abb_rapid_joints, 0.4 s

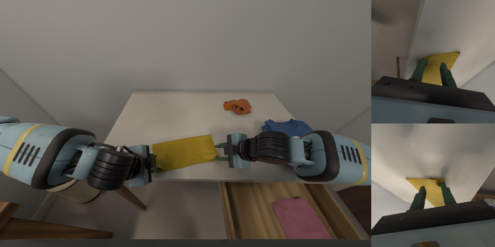R joints 94 56 -83 129 52 -56 -15, 465 -135 853, 41 43 -80, -89 3 -45, 37. L joints 124 41 -115 139 44 -69 27, 417 120 857, 48 -18 -86, 88 16 45, 37. Torso joints 389. Base. Head 0 46. Camera 201 0 1293, 70 0 -72, 0 -100 0
T_ROB_R: MoveAbsJ [94.2,55.6,-82.8,129.4,52.4,-56.4,-15.3], vmax, fine, tool0;
T_ROB_R: g_MoveTo 37.3;
T_ROB_L: MoveAbsJ [123.9,41.1,-115.2,139.0,44.1,-69.3,26.6], vmax, fine, tool0;
T_ROB_L: g_MoveTo 36.6;
Set_torso [388.8];
Set_base [0.0,0.0,0.0];
Set_head [0.0,45.9];

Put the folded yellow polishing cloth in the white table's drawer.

T_ROB_R: MoveAbsJ [101.5,52.6,-80.8,130.5,62.0,-68.5,-4.2], vmax, fine, tool0;
T_ROB_R: g_MoveTo 45.2;
T_ROB_L: MoveAbsJ [134.0,45.9,-114.8,134.8,67.9,-59.8,2.6], vmax, fine, tool0;
T_ROB_L: g_MoveTo 42.6;
Set_head [-0.1,45.9];
